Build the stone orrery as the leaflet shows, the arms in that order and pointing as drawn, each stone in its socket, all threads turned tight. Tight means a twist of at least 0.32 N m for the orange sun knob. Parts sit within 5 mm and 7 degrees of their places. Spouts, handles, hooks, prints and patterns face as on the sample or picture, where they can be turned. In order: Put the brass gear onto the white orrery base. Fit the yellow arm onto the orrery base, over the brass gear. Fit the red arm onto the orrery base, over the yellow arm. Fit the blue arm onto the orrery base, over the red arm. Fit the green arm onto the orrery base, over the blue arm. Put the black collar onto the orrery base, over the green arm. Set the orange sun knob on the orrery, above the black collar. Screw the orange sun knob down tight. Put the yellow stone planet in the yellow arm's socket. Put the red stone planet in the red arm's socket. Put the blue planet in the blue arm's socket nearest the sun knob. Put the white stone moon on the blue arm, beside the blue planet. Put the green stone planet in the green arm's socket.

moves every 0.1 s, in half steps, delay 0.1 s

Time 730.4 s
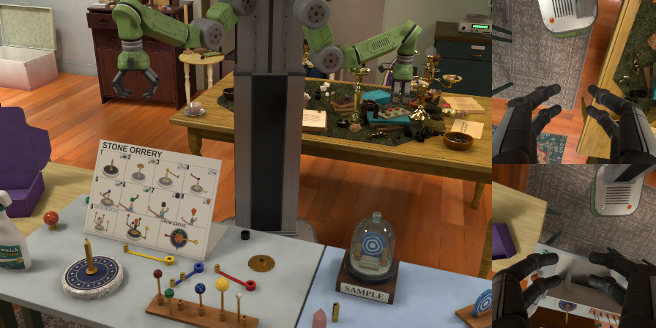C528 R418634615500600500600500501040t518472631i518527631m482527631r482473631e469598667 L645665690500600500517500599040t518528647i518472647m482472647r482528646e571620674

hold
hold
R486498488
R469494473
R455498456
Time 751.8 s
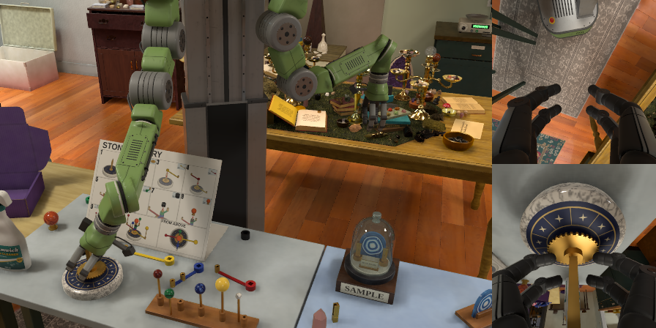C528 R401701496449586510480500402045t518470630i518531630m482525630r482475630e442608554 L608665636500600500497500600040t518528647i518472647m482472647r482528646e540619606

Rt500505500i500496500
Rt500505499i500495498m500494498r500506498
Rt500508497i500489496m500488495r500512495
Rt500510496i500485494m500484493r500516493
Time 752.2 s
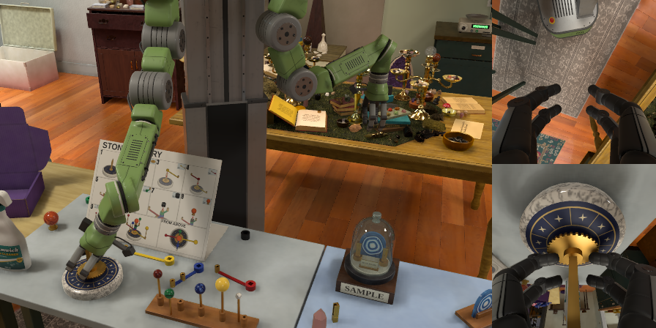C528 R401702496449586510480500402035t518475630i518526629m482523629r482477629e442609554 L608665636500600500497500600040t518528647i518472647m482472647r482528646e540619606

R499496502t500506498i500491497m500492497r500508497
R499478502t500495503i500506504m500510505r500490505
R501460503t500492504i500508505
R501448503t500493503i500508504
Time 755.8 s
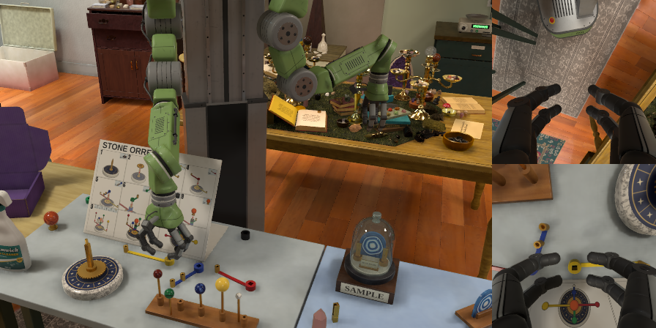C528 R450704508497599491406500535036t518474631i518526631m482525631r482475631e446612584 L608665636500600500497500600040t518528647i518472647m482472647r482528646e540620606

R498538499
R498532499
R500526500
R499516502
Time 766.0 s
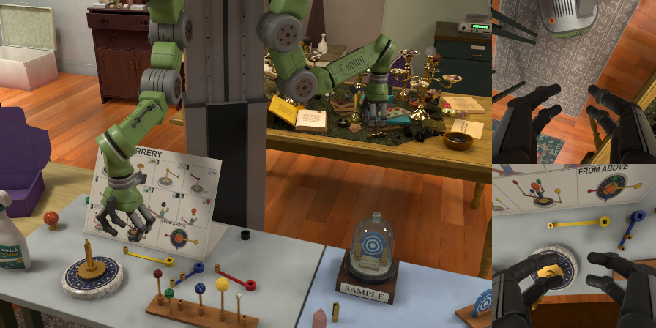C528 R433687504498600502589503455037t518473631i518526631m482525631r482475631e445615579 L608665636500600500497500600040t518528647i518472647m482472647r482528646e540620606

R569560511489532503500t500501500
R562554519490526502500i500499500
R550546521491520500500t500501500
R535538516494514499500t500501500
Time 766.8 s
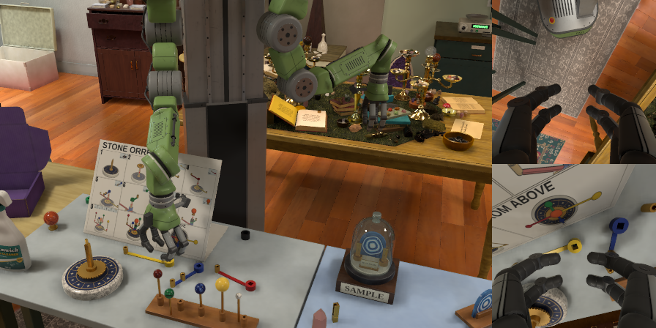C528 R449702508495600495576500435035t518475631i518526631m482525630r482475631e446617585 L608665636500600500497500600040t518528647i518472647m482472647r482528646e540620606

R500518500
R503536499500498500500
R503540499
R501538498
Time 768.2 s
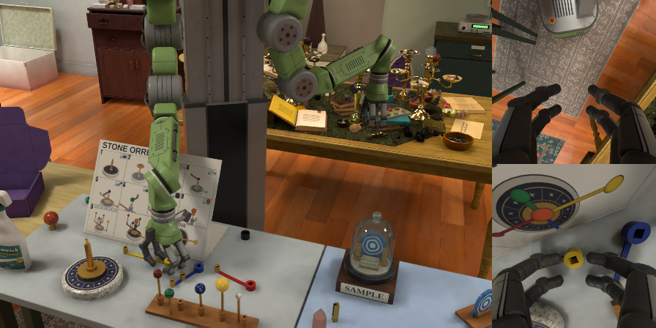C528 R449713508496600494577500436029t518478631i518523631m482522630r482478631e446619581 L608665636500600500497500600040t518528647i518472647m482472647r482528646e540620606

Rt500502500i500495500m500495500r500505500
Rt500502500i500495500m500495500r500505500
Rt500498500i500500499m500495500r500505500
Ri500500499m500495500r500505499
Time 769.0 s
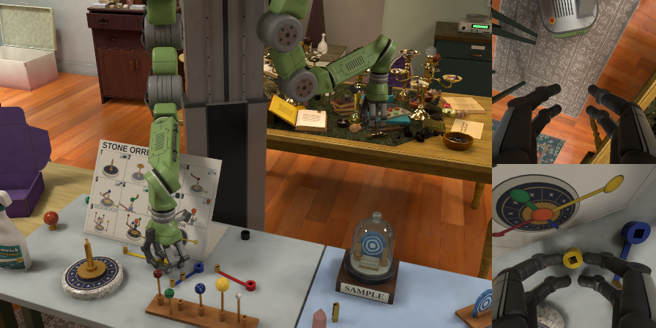C528 R449713508496600494577500436026t518478631i518519631m482511630r482489630e446619581 L608665636500600500497500600040t518528647i518472647m482472647r482528646e540620606

Rm500495500r500505500
Rm500495500r500505500
Rt500505499i500497499m500498499r500502499
Rt500509498i500492497m500494496r500506496
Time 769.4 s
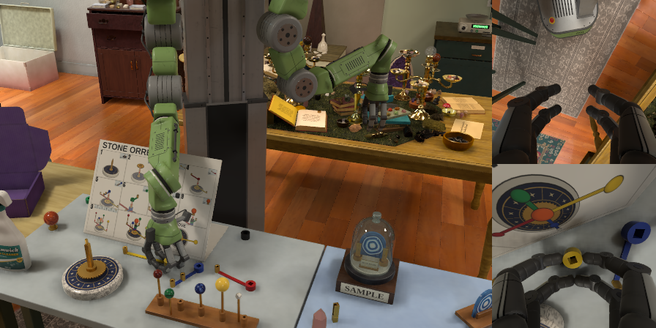C528 R449713508496600494577500436026t518478631i518519630m482507631r482494631e446619581 L608665636500600500497500600040t518528647i518472647m482472647r482528646e540620606

Rt500511496i500488495m500490493r500510493
Ri500488495
Ri500487494m500490494r500510494
hold
R498502499i500488495
R493500492
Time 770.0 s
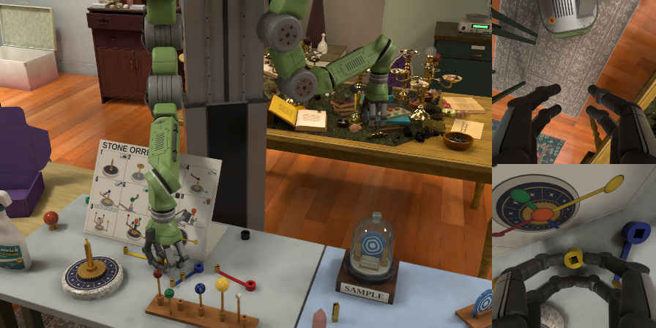C528 R449713508496600494577500437020t518482630i518518630m482506630r482495630e446619581 L608665636500600500497500600040t518528647i518472647m482472647r482528646e540620606

R484498483500502500500
R478500477500510500500
R475502478500518500500
R477502479500518500500
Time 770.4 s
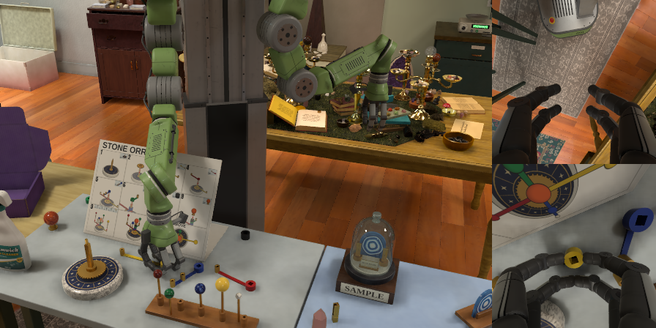C528 R446712504495600494574500433021t518482631i518518630m482506630r482495630e446619577 L608665636500600500497500600040t518528647i518472647m482472647r482528646e540620606

R481504481500516500500
hold
R496502498
hold
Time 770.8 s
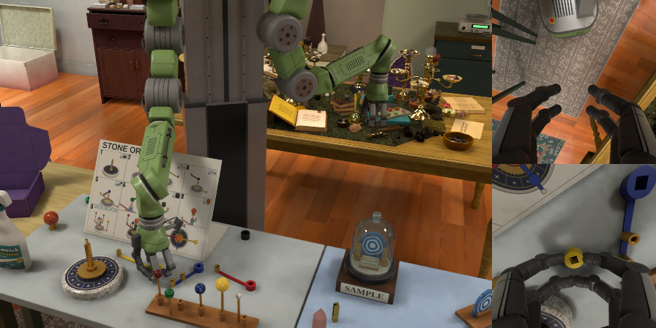C528 R443713501495600495567500426020t518482630i518518630m482506630r482495630e446619574 L608665636500600500497500600040t518528647i518472647m482472647r482528646e540620606

hold
Rt500504498i500493497m500495497r500505497
Rt500501500i500499500m500499500r500501500
Rt500499500i500501500m500501500r500499500
Rt500498500i500502500m500502500r500498500
Rt500498500i500502500m500502500r500498500
Rt500497500i500502500m500503500r500497500
Rt500492500i500508500m500513500r500487500
Rt500489500i500508500m500516500r500483500
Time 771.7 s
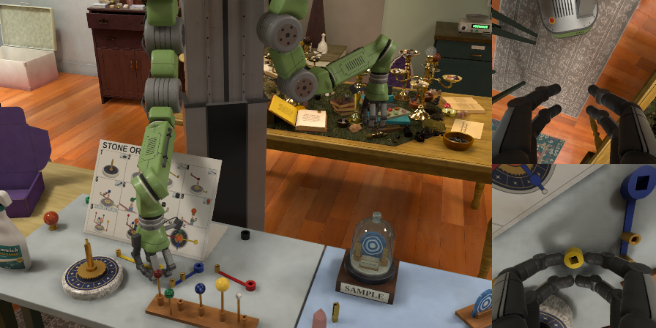C528 R443713501495600495568500426027t518479631i518522631m482509630r482491630e446619574 L608665636500600500497500600040t518528647i518472647m482472647r482528646e540620606

Rt500490500i500505500
Rt500493500i500501499
Rt500500501i500497499
Rt500505500i500497500
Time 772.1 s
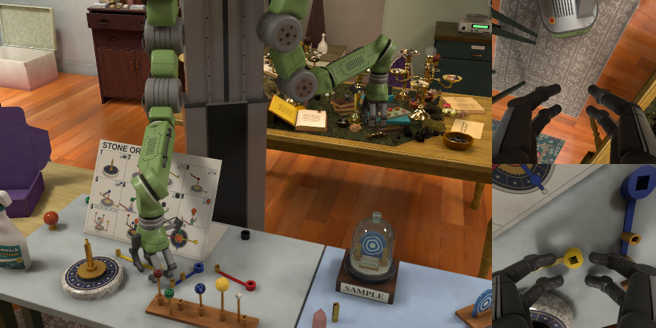C528 R443713501495600495568500426044t518467630i518527631m482524630r482476630e446619574 L608665636500600500497500600040t518528647i518472647m482472647r482528646e540620606

Rt500507500i500498500m500501500
hold
hold
Rt500501500
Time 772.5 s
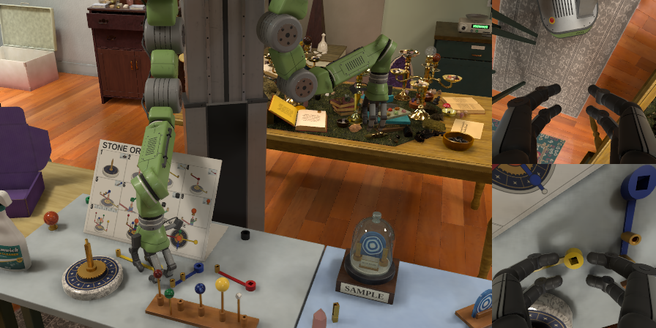C528 R443713501495600495568500426035t518474631i518525630m482525630r482475630e446619574 L608665636500600500497500600040t518528647i518472647m482472647r482528646e540620606

R500494500
R500480500
R500468500500498500500
R499462502502492501500
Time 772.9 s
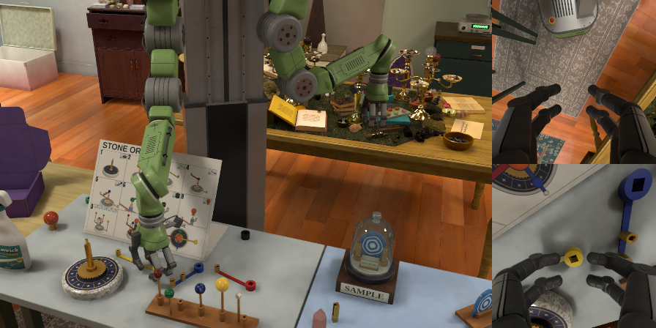C528 R443710501495600495568500426035t518475631i518525630m482525631r482475630e446618576 L608665636500600500497500600040t518528647i518472647m482472647r482528646e540620606

R499466502502478501500
R498478504504458500500
R498488504504444500500
R497494505504438500500
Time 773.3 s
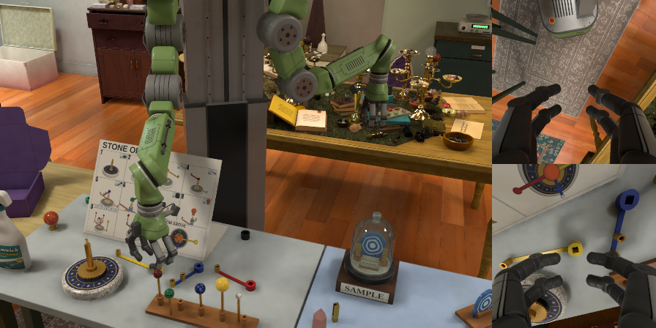C528 R443703501496600496583501444035t518475631i518525630m482525631r482475630e446618577 L608665636500600500497500600040t518528647i518472647m482472647r482528646e540620606

R498498508504436500500
R499500506504434500500
R499498506504434500500
R499498506504434502500
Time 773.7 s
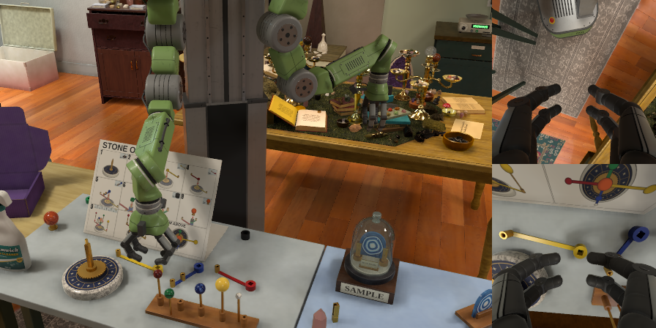C528 R443702503497600497599503490035t518475631i518525630m482525631r482475630e446618578 L608665636500600500497500600040t518528647i518472647m482472647r482528646e540620606

R498500508503434499500
R498500508503434499500
R497498505503434499500
R499500506503432499500
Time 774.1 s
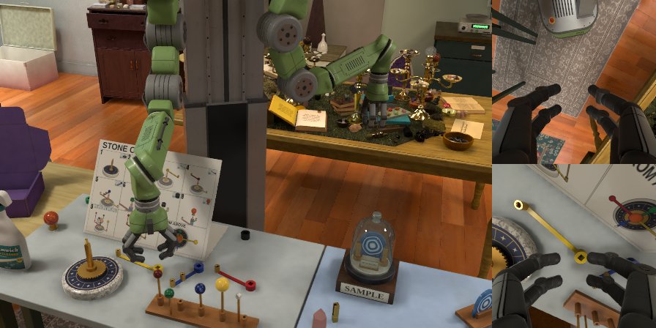C528 R442701504498600498592502539035t518475631i518525630m482525631r482475630e446618579 L608665636500600500497500600040t518528647i518472647m482472647r482528646e540620606

R499500506503434499500
R499502506503438499500
R497506505503444499500
R498514504501454498500
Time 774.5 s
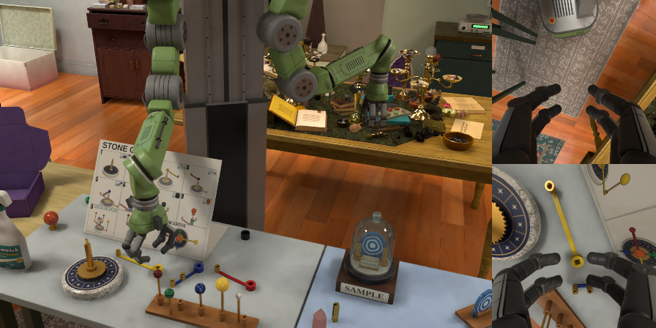C528 R442701505500600500564500577035t518475631i518525630m482525631r482475630e446619580 L608665636500600500497500600040t518528647i518472647m482472647r482528646e540620606

R498514504500470500500
R499508502500486500500
hold
hold
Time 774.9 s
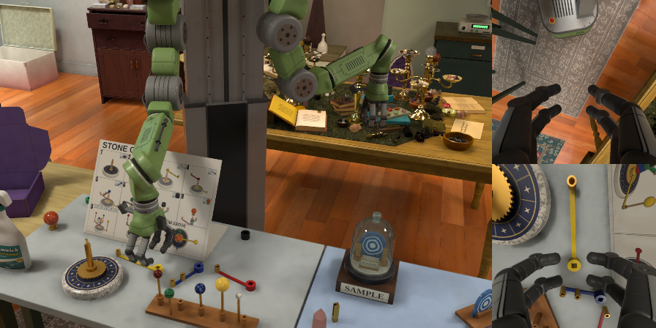C528 R442703506500600500548500588035t518475631i518525630m482525631r482475630e446619579 L608665636500600500497500600040t518528647i518472647m482472647r482528646e540620606

hold
R499520502
R498538504500502500500
R497542501
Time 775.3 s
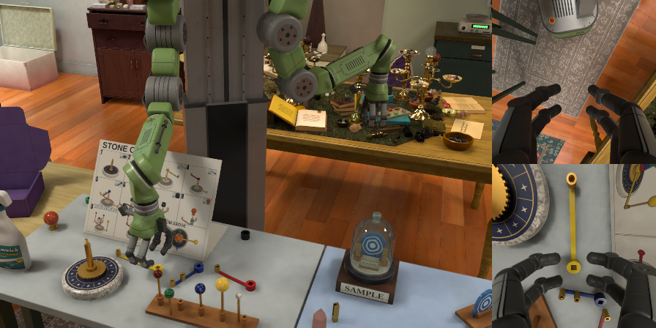C528 R442707506500600500548500588035t518475631i518525630m482525631r482475630e446620579 L608665636500600500497500600040t518528647i518472647m482472647r482528646e540620606

R497540501
R498534499
R499528502
R499518502
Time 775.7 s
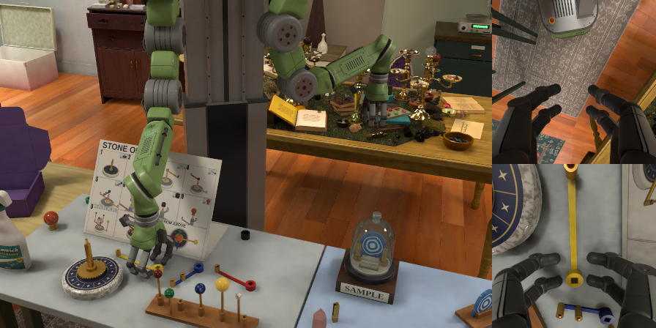C528 R442714506500600501549499587035t518475631i518525630m482525631r482475630e445621576 L608665636500600500497500600040t518528647i518472647m482472647r482528646e540620606

R500506500
hold
Rr500499501
Rt500502501i500498501m500498501r500502501
Rt500504501i500496501m500496501r500504501
Rt500505500i500495500m500495500r500505500
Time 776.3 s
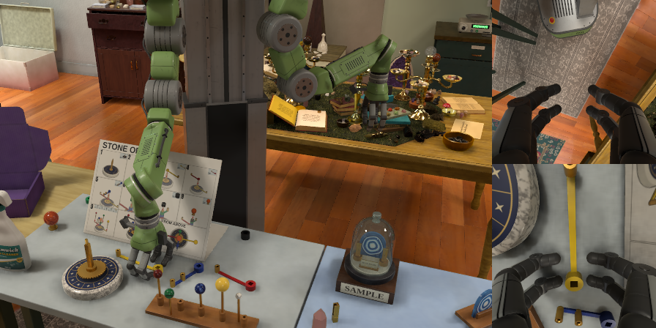C528 R442714506500600500548500587033t518476631i518524630m482525630r482476630e445621576 L608665636500600500497500600040t518528647i518472647m482472647r482528646e540620606

Ri500495500m500495500r500505500
Rt500503500i500495500m500495500r500505500
Ri500495500m500495500r500505500
Rt500502500i500495500m500501500r500499500
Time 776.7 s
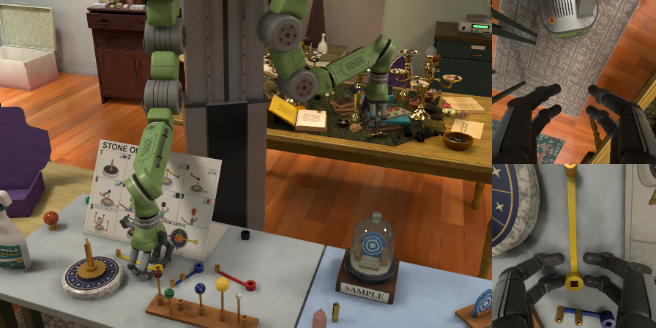C528 R442714506500600500548500587022t518480631i518519630m482520630r482481630e445621576 L608665636500600500497500600040t518528647i518472647m482472647r482528646e540620606

Rt500503500i500495500m500501500r500499500
Rt500504500i500495500
Ri500495500
Rt500503500i500495500
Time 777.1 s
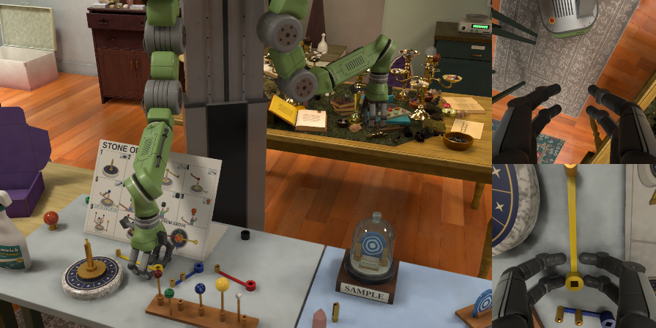C528 R442714506500600500549500587013t518484630i518513630m482520630r482480630e445621576 L608665636500600500497500600040t518528647i518472647m482472647r482528646e540620606

Rt500503500i500495500
Rt500503500i500495500
Rt500503500i500501500
Rt500503500
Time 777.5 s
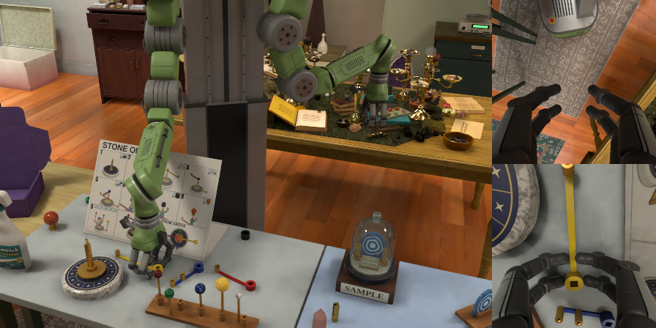C528 R442714506500600500549500587005t518487630i518508630m482520630r482480630e445621576 L608665636500600500497500600040t518528647i518472647m482472647r482528646e540620606

Rt500499499i500498499m500498499r500502499
Rt500500499i500493497m500494498r500505498
Rt500500499
R499502502t500502499m500494498r500506498
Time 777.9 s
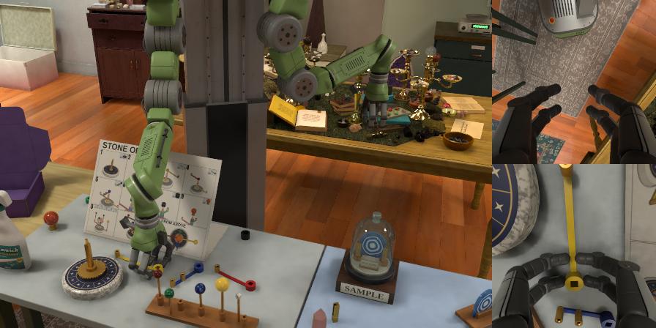C528 R442714506500600500549500587005t518487630i518508630m482519630r482480630e445621576 L608665636500600500497500600040t518528647i518472647m482472647r482528646e540620606

R499496502t500503498i500494497r500507498
R500488500t500504498i500493497m500494498r500508497
R500478500500502500500i500492496m500493497r500508497
R498474499500506500500t500505498i500491495m500492497r500509497
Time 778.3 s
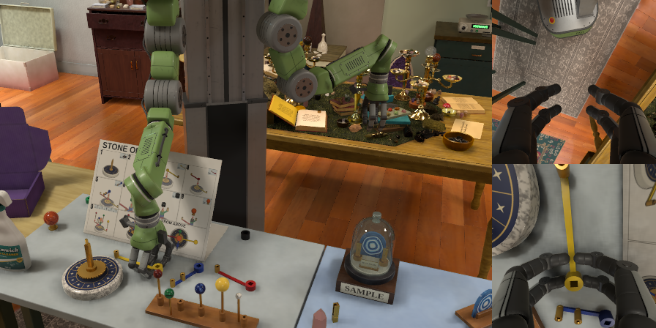C528 R442712506500600500549500587004t518488630i518508630m482518630r482481630e445621577 L608665636500600500497500600040t518528647i518472647m482472647r482528646e540620606

R496470498500518500500t500505497i500490494m500492496r500510496
R492464494500532500500t500506496i500490493m500491496r500511495
R486462493500546500500i500489493
R480458490500558500500i500488492m500490495r500512495
